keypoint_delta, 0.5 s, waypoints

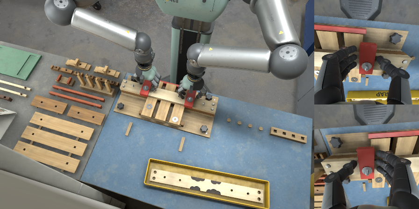R -76 983 600, 0 100 1, 96 0 -28, 46, tips 0 -33 145, 23 31 146, 0 31 146, -23 33 146. L 129 982 537, 0 100 -1, 96 0 -29, 48, tips 0 34 145, 23 -32 147, 0 -32 146, -23 -33 147. Base. Camera 1064, -3 90 44, 100 3 0

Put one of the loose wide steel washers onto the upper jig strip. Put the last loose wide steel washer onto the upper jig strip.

R490460480494500470506500530t500500500i500500500m500501500r500500500 L499460480490500470514500530i500500500 B500500500
